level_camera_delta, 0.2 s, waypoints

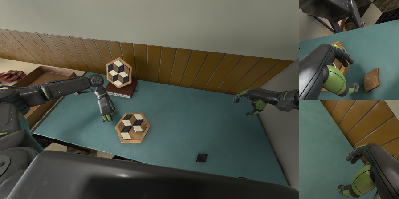R 445 409 249, 0 100 -1, -23 1 97, 61, tips 15 9 124, 24 84 126, 7 85 125, -10 40 66, -21 39 59. L -253 557 280, -2 100 3, -39 -4 92, 45, tips 15 -17 125, 24 -77 126, 7 -77 125, -10 -40 65, -22 -39 59. Base. Head 7 54. Camera 624, 0 81 58, 100 0 0

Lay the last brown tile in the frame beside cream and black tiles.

R500500500500499500500t500500500i500500500m500500500l500500500 L464527514496492498499t500500500i500500500m500499500r500500501l500500499 B500500500 E500501
